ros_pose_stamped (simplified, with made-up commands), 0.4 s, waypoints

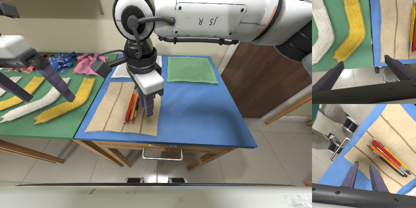R 366 34 873, 1 0 -100, 88 47 1, 34. L 370 340 928, 0 0 -100, 0 -100 0, 128. Base. Head 0 52. Camera 145 0 1177, 62 0 -78, 0 -100 0
right_pose: {position: {x: 0.3660, y: 0.0336, z: 0.8734}, orientation: {x: 0.512, y: 0.859, z: 0.003, w: 0.001}}
right_gripper: {position: 0.0341}
left_pose: {position: {x: 0.3701, y: 0.3399, z: 0.9285}, orientation: {x: 1.000, y: 0.000, z: 0.000, w: 0.000}}
left_gripper: {position: 0.1280}
base: {forward: 0.0000, left: 0.0000, turn_left: 0.000}
head: {pan: 0.001, tilt: 0.901}

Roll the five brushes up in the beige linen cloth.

right_pose: {position: {x: 0.3317, y: 0.0074, z: 0.8573}, orientation: {x: 0.681, y: 0.732, z: -0.001, w: 0.001}}
right_gripper: {position: 0.0371}
left_pose: {position: {x: 0.3702, y: 0.3398, z: 0.9284}, orientation: {x: 1.000, y: 0.000, z: 0.000, w: 0.000}}
head: {pan: 0.004, tilt: 0.901}
